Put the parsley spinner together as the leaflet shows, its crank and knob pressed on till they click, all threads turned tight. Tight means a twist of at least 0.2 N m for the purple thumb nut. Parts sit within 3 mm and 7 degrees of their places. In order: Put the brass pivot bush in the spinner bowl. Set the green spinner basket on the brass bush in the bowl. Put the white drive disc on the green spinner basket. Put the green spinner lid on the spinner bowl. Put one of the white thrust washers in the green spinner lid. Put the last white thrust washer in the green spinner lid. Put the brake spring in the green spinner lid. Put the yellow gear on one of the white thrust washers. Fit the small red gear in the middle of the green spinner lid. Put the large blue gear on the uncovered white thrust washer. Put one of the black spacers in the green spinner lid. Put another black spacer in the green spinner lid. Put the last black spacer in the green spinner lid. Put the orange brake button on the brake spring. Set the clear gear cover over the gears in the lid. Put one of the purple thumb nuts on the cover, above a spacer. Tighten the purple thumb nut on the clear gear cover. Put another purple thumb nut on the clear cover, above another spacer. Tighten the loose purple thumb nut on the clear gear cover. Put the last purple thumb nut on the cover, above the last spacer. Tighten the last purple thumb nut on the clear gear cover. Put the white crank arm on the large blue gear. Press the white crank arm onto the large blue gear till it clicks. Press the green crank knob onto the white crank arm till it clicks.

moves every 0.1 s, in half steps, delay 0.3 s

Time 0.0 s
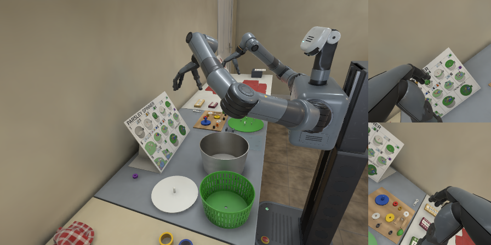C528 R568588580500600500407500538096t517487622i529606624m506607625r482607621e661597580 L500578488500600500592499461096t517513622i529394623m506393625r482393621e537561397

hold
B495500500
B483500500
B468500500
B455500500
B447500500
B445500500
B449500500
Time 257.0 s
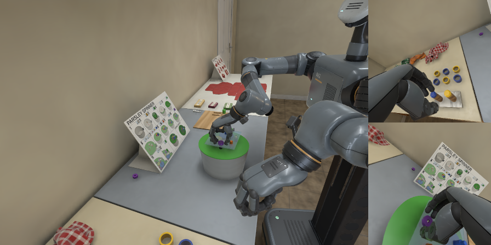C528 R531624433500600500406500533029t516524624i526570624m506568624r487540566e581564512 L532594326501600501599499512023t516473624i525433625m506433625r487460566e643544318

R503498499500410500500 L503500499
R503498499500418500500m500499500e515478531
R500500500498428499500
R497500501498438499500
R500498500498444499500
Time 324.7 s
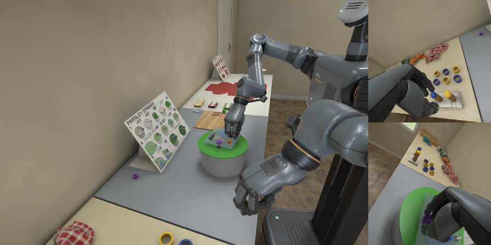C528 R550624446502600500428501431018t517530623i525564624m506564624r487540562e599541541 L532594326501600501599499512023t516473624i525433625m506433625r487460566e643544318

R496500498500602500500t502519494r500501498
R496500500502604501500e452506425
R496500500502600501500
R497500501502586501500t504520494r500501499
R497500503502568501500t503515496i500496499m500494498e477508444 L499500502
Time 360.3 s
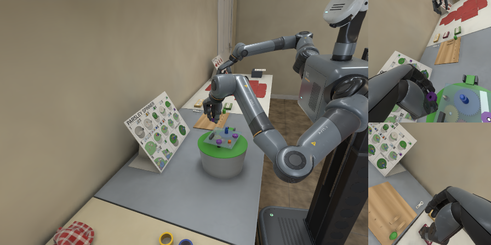C528 R561603590500600499401500515031t517523623i526570625m506570625r487540566e672545566 L527607456501600499533499406017t516470624i525436625m506437624r486457556e569600363

R505500502 L503500528500506500500 B500500514
R505498504 L504500526500506500500 B500500512
R507498505 L505500524502506501500 B500500511
R507500505500502500500 L503498523502506501500 B500500510
R507500503 L503498519500504500500 B500500508
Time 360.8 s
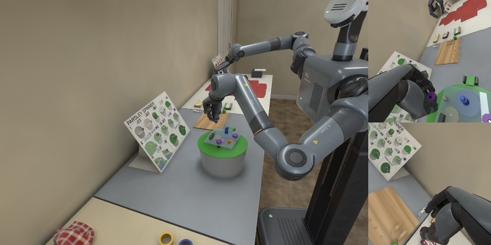C528 R554603585500600499401500510031t517523623i526570625m506570625r487540566e666545566 L527607457502600499532499405017t516470624i525436625m506437624r486457556e570599364

R507500505 L502500516500504500500 B500500507
R507500505500502500500 L502500516 B500500505
R507500505 L503500514500502500500 B500500504
R507500505 L502500510500502500500
R507500505 L501500507 B500500501
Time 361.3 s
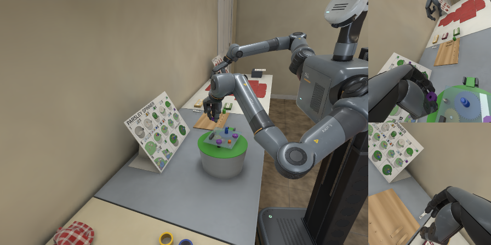C528 R551603583500600499400500508031t517523623i526570625m506570625r487540566e663545566 L527607458501600499531499405017t516470624i525436625m506437624r486457556e571598365

R507500503500502500500 L502500505500502500500
R505498502 L501500503
R504498502 L501500503
hold
hold
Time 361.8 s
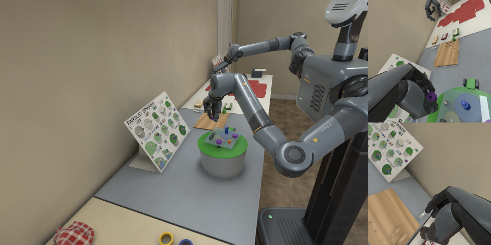C528 R552603583500600499400500509031t517523623i526570625m506570625r487540566e663545566 L527607460501600499530499405017t516470624i525436625m506437624r486457556e571598367

hold
L500486500500496500500
L500474500500490500500
L502480501500480500500
L502496501500472500500
L500508500500468500500
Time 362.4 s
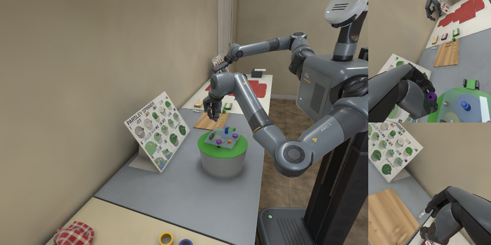C528 R552603583500600499400500509031t517523623i526570625m506570625r487540566e664545565 L527607460502600499530499405017t516470624i525436625m506437624r486457556e570598367

L500512500500466500500t503484495i499512496
L500516500500464500500t503482494i499513496m500506498
L502518501500464500500t503480493m500507497
L501516503500466500500
L501516503502466501500t503480494i499514496
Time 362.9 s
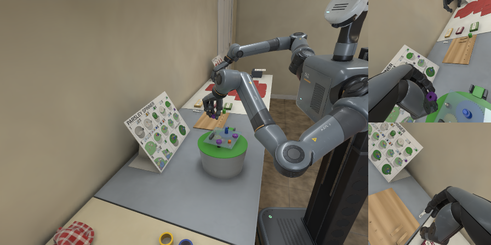C528 R552603583500600499400500509031t517523623i526570625m506570625r487540566e664545565 L527604460502600500551499414017t516470624i525436625m506437624r486457556e571598367

L500516500500464500500i499514495
L501516498500464500500
L502518501499466502500
L502518501499466502500
L501516503500466500500
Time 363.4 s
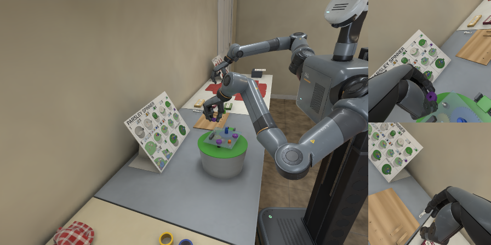C528 R552603583500600499400500509031t517523623i526570625m506570625r487540566e664545565 L527609461502600501579499439016t516470624i525436625m506438624r486457556e572602369

L501516503500466500500
L500516500500466500500t503485496i499510497m500503499
L500516500500466500500
L500514500498472499500
L502510501498478499500t502485496
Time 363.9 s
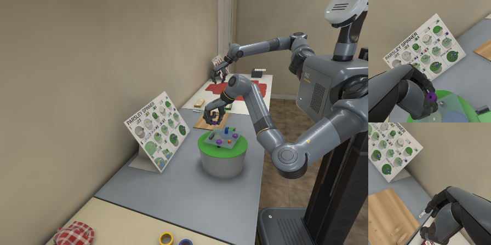C528 R552603583500600499400500509031t517523623i526570625m506570625r487540566e664545565 L528613461501600502593499464016t516470624i525437625m506438624r486457556e573605373

L502506501500482500500
L502506501500488500500
hold
hold
hold
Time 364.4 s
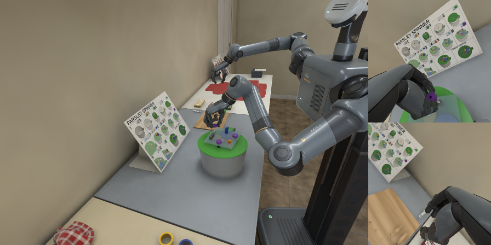C528 R552603583500600499400500509031t517523623i526570625m506570625r487540566e664545565 L528617461501600502600499492017t517471624i525436625m506438624r486457556e573607378

L500506500
L500512500499498502500
L500514500
L498510499500500500500
L500510500
L500508500
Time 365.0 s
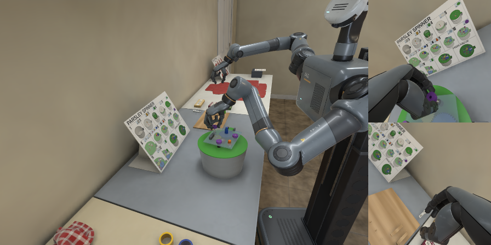C528 R552603583500600499400500509031t517523623i526570625m506570625r487540566e664545565 L528619461501600501600499495017t517471624i525436625m506438624r486457556e573608379

L500508500t502484496i499511497m500504499
Lt502482495i499512496m500505498
Lt502480494i499513496m500506498
hold
L501506498
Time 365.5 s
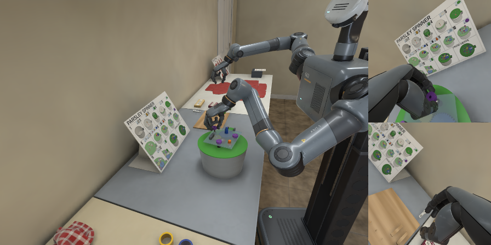C528 R552603583500600499400500509031t517523623i526570625m506570625r487540566e664545565 L528620461500600501600500495017t516470624i525436625m506438624r486457556e574608378

L501492498t503480494
L500480500
L500482500t503483495i499512496m500505498
Lt503486496i499511496m500504498
hold
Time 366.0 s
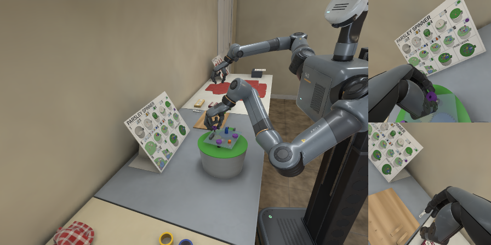C528 R552603583500600499400500509031t517523623i526570625m506570625r487540566e664545565 L528620461501600501600499495017t516470624i525436625m506437624r486457556e574608378

L500498500i499511497
L500500500m500504499
L500506500504500502500
L503510499505500502500
L503510499505500502500
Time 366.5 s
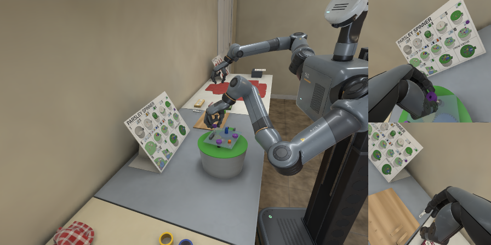C528 R552603583500600499400500509031t517523623i526570625m506570625r487540566e664545565 L528618461501600501600499495017t516470624i525436625m506437624r486457556e573607379

L501512498e503502488
L500512500
L500510500
hold
hold
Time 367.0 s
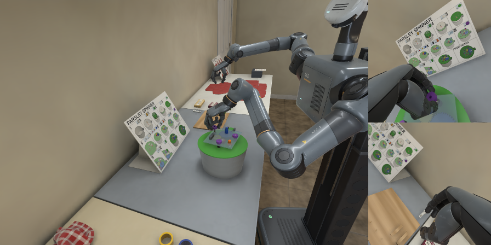C528 R552603583500600499400500509031t517523623i526570625m506570625r487540566e664546565 L528620461499600504600501495017t516470624i525436625m506437624r486457556e574609377

hold
L500502500498500499500
L499506502496500498500t502486496
L499508502495500498500
L500508500496504498500
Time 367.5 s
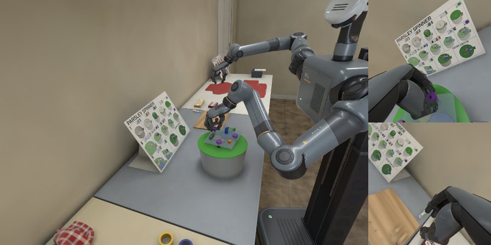C528 R552603583500600499400500509031t517523623i526570625m506570625r487540566e664546565 L528621461499600505600501495017t516470624i525436625m506437624r486457556e575609376

L500504500498528499500
L500502500498554499500t502484495
L498502499500580500500t502482495i499512496m500505498
L500502500501598498500t502480494i499513496m500506498
L500502500501602498500
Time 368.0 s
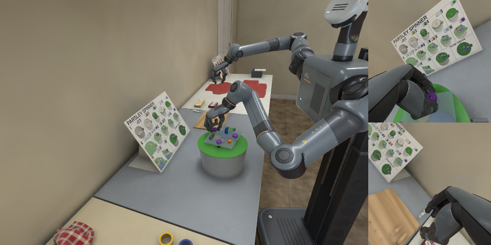C528 R552603584500600499400500509031t517523623i526570625m506570625r487540566e664546565 L528623461501600501599499486017t516471624i525436625m506438624r486457556e574608376

L500502500501600498500
L500502500502596501500
L500502500502592501500
L500502500501590498500
L499502502499592497500
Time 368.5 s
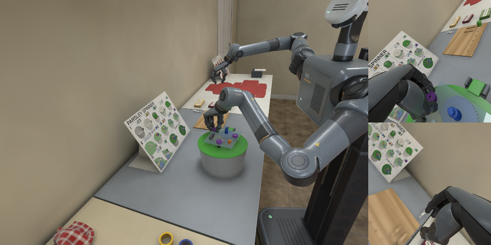C528 R552603583500600499400500509031t517523623i526570625m506570625r487540566e664546565 L528623461502600499555498416016t516470624i525437625m506438624r486457556e575602363

L501502503498598499500
L502502501500602500500
L502502501500604500500
L504502502500604500500
L504502502498590499500
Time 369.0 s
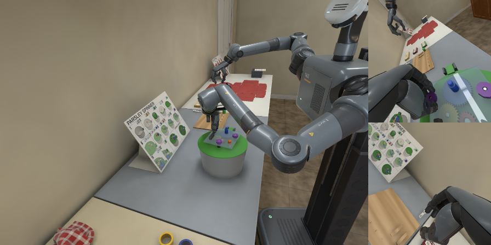C528 R552603583500600499400500509031t517523623i526570625m506570625r487540566e664546565 L528623461501600499469499405016t516471624i525437625m506438624r486457556e567593370

L504502502498570499500t503484496i499510497m500504498e482452560
L502500501497540501500t501495499i500503499m500501499
Lt499500500i500499500m500499500
L503502499t499501500i500499500m500498500
L501502498500500500500t499501499i500498500m500498500
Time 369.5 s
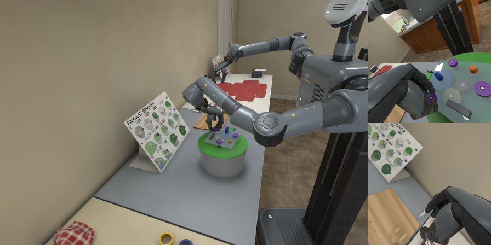C528 R552603584500600499400500509031t517523623i526570625m506570625r487540566e664546565 L528623461500600500408500461017t516471624i525437625m506439624r486457556e560583389

Lt500501499i500497500m500497500
Lt501504500i501494500m500494501r500501502
Lt501505500r500501505
Lt501502500m500496500r500501505
Lr500501506
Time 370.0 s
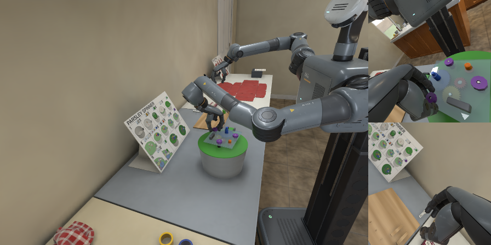C528 R552603583500600499400500509031t517523623i526570625m506570625r487540566e664545565 L528623461500600499406500467022t515474624i525435625m506436624r486457556e560581391

Lr500501505
Lr500501504
hold
Lr500500501
hold
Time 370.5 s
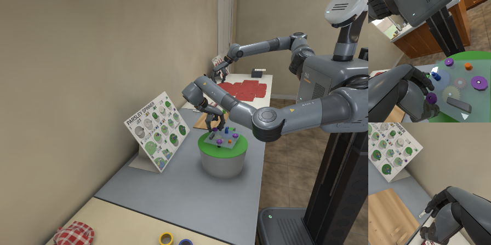C528 R552603583500600499400500509031t517523623i526570625m506570625r487540566e664545565 L528623461500600499406500467031t517477624i526430625m506430624r487459564e560581391

L500500500500496500500
L502500501500474500500
L502500501500450500500
L499500497500426500500
L499498497500410500500e519524417
L500498500500404500500
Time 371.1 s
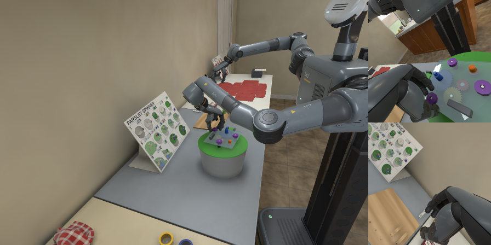C528 R552603584500600499400500509031t517523623i526570625m506570625r487540566e664545565 L528623462500600499411499454031t517477624i526430625m506430624r487460566e560582389

L502500501502406501500
L502500501502410501500
L500500500502414501500
L499500502502420501500
L499500502502422501500
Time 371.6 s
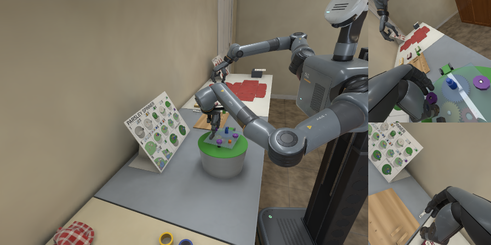C528 R552603583500600499400500509031t517523623i526570625m506570625r487540566e664545565 L528623462501600498466498406031t517477624i526430625m506430624r487460566e566588369

L500500500500422500500
L498500499500422500500
L500502500500418500500
L500502500500412500500
L498500499500406500500
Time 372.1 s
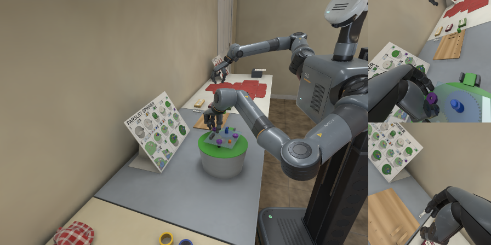C528 R552603583500600499400500509031t517523623i526570625m506570625r487540566e664545565 L528623462502600499548499412031t517477624i526430625m506430624r487460566e571592359

L498500499499406502500
L498500499499416502500
L500500500497434501500
L500500500498464499500
hold
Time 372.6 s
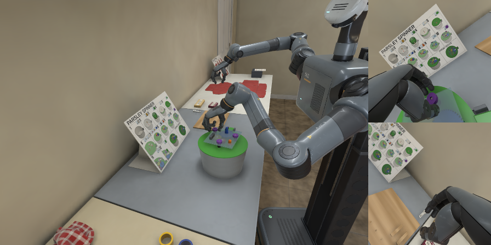C528 R552603583500600499400500509031t517523623i526570625m506570625r487540566e664545565 L528623462501600502597499477031t517477624i526430625m506430624r487460566e571599367

hold
Lt500497500i500505499m500502500
Lt500495500i499507499m500505500
Lt500495500
Lt500501500i500504500m500505500
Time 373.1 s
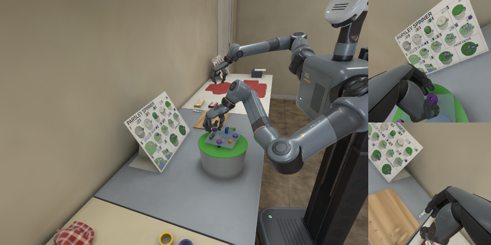C528 R552603583500600499400500509031t517523623i526570625m506570625r487540566e664545565 L528623462501600502600499499030t517477624i526430625m506430624r487460566e570601375

Lt501498499i500499500m500500499
Lt501491498i500501499m500502499r500500499
Lt501486497i500504499m500504499r500500497
Lt501490498i500504499m500503499
L500500500500504500500t501491498m500503499r500500497
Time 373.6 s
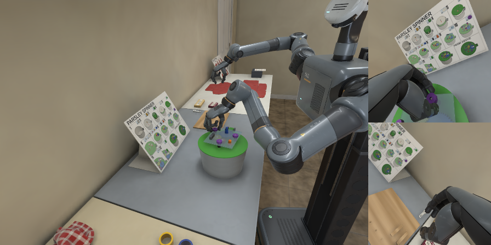C528 R552603583500600499400500509031t517523623i526570625m506570625r487540566e664545565 L528623462501600502600499499022t517474623i525436624m506436624r487460566e570601375

L500500500500524500500t501489498i500505499m500504499r500500497e499488478
L500500500500550500500t502487496i500506498m500505498r500500497
L500500500500574500500r500500497
L500500500500590500500t502485495i500506498m500506497r500500497
L500500500500594500500t501484495i499507498m500507497
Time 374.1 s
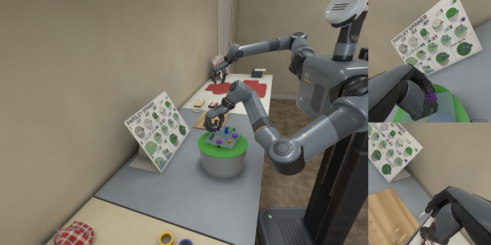C528 R552603583500600499400500509031t517523623i526570625m506570625r487540566e664545565 L528623462501600501599499486017t517471623i525437624m506436624r487460562e570600373

L501500503502592501500t501482494i499508498m500508497r500499498
L501498503503586499500
L501498503501582498500r500499499
L501498503500578500500r500499499
L501498503502576501500
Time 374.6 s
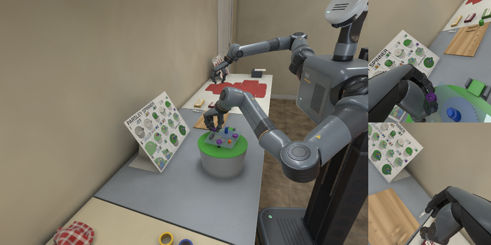C528 R552603583500600499400500509031t517523623i526570625m506570625r487540566e664546565 L528623462501600500557499418016t517470623i525438624m506437623r487459558e572594360

L501498503501578498500
L501498503501584498500
L501498503500588500500
L501498503500592500500
L504498502498596499500
